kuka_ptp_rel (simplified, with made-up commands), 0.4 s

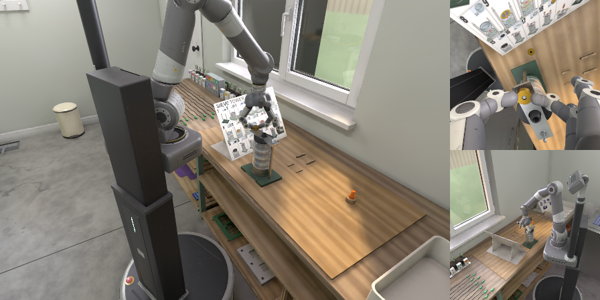R joints 55 10 33 128 -21 50 15, 422 -156 228, 0 0 -100, 71 -70 0, 21, tips 0 -24 158, 30 96 176, 0 20 160, -30 99 175. Torso joints 804. Base. Camera -479 -742 780, 64 55 -53, 65 -76 0

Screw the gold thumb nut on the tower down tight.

PTP_REL {A1 -2.71, A2 -0.45, A3 -3.06, A4 0.16, A5 1.17, A6 -0.17, A7 18.38}
GRIP(6.7)
SET_thumb({thumb_x 0.0, thumb_y -9.0, thumb_z 4.8})
SET_middle({middle_x 0.0, middle_y 13.1, middle_z 8.9})
